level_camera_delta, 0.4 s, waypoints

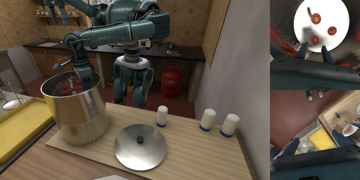R -396 67 791, 0 100 0, 74 0 -67, 110. L -217 313 498, -1 100 0, -53 0 85, 46. Base. Camera 542, -1 53 85, 100 2 0

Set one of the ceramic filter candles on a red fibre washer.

R500500500 L529402500501461500500 B500500500
